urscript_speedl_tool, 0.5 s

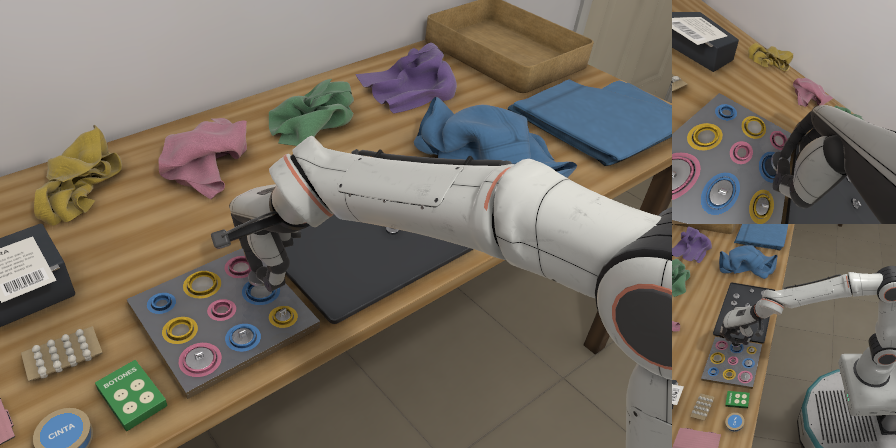R -101 702 696, 0 100 -1, -47 1 88, 0, tips 24 55 154, 26 77 157, 10 64 91, -15 60 82, -31 59 75. Camera 1529, 1 65 76, 100 -2 0

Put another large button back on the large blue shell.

speedl(in_tool([0.002, -0.001, 0.042, 0.00, 0.00, 0.00]), a=5)
rq_move(254)
set_thumb([0.000, 0.000, 0.000])
set_index([0.000, 0.000, 0.000])
set_middle([0.000, 0.000, 0.000])
set_ring([0.000, 0.000, 0.000])
set_little([0.000, 0.000, 0.000])
